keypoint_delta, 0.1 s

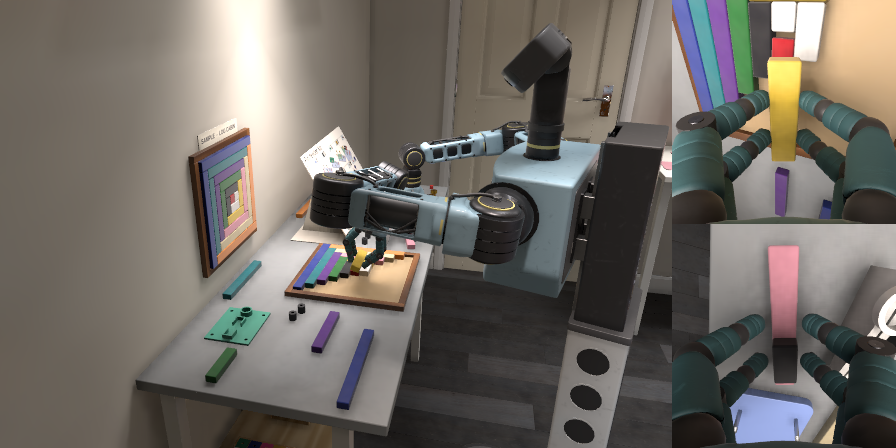R 211 632 1498, 0 100 0, -100 0 0, 28, tips 19 -22 131, 19 22 131, -19 22 131, -19 -22 131. L 52 593 1214, -31 95 7, 92 32 -23, 20, tips 18 18 131, 19 -18 131, -19 -18 131, -19 18 131. Base. Camera 675, -1 38 92, 100 1 0

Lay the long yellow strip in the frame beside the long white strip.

R500500500496500500505500500t500501500i500500500m500500500r500501500 L547507535479493509507501503t500496499i500506498m500505498r500494498 B500500500
